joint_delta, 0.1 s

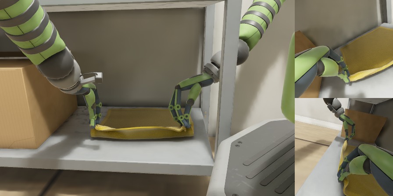R joints 32 76 26 114 -19 -18 -46, 502 -23 205, -13 36 -93, 77 63 13, 0, tips 14 32 146, 22 39 143, 6 47 144. L joints 34 73 27 90 -42 -2 -35, 684 179 203, 7 -14 -99, -74 66 -15, 0, tips 14 -32 146, 23 -46 143, 6 -48 144. Torso joints 33. Camera 46 469 498, 75 -58 -31, -62 -78 -3

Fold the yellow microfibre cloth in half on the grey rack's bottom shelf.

R498494498503502495500501t502514499i498492496m500493497 L503502508498498503499500t502484499i498507496m500505497
